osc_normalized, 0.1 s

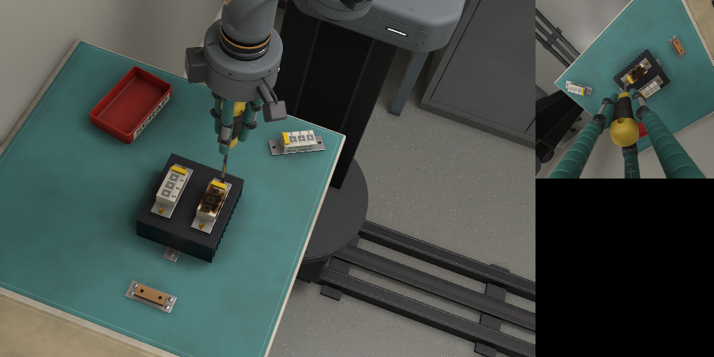R 480 -77 1040, 0 0 -100, 100 4 0, 28. Base. Camera 1113 77 1915, -55 -7 -83, -33 93 14

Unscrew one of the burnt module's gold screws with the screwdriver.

[0.003, 0.004, 0.000, -0.011, 0.009, -0.321, 0.69, 0.000, 0.000, 0.000]
